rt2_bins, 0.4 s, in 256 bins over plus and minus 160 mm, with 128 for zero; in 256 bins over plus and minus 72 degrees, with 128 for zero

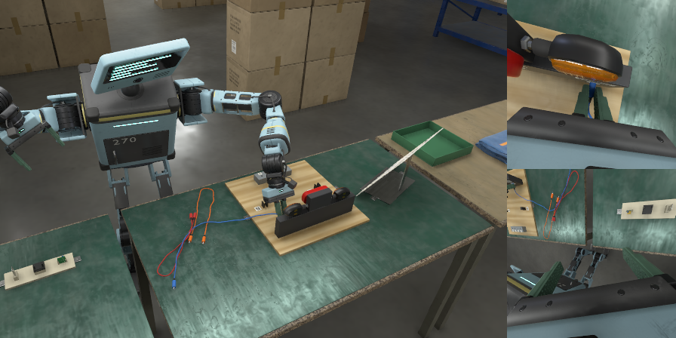R 416 -306 1166, 5 41 -91, 35 -86 -37, 110. L 617 449 862, 47 6 -88, 13 -99 0, 11. Base. Camera 1623 -103 1897, -75 31 -58, 36 93 4

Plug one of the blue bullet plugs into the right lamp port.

0 128 128 128 128 128 128 0 126 128 128 128 128 128 255 128 128 128
